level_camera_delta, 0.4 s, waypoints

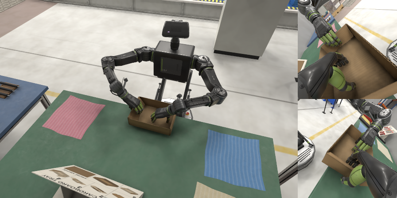R -110 973 815, 0 100 0, 95 0 -31, 47, tips 15 20 125, 21 83 125, 4 82 125, -13 80 122, -28 74 109. L 63 997 741, 0 100 0, 95 0 -32, 67, tips 15 -5 124, 21 -87 125, 4 -87 124, -13 -89 122, -27 -90 109. Base. Camera 1014, -1 73 68, 100 2 0

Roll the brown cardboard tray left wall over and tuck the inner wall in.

R499505500501500501494t500506500i500500500m500499500r500500500l500495500 L502515500500500498498t500498500i500500501m500500501r500500500l500499500
